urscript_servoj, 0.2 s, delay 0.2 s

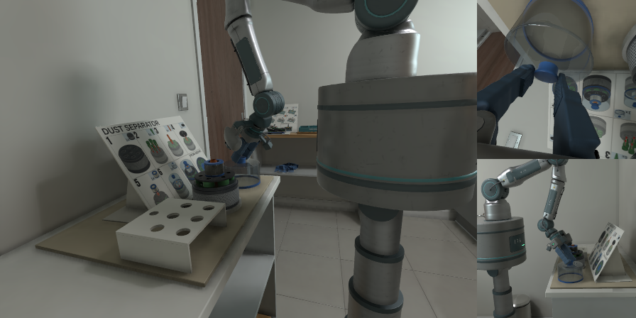R joints -14 62 138 14 -59 8, 473 55 975, 64 -6 -76, 9 100 0, 38. Torso joints 451. Base. Camera -93 702 1177, 63 -74 -23, -77 -64 -6
servoj([-0.2406, 1.0832, 2.4015, 0.2440, -1.0343, 0.1318])
rq_move(146)
set_torso([0.451])
set_base([0.000, 0.000, 0.0000])

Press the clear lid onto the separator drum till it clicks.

servoj([-0.3176, 0.8652, 2.4988, 0.2953, -0.9215, 0.1038])
rq_move(182)
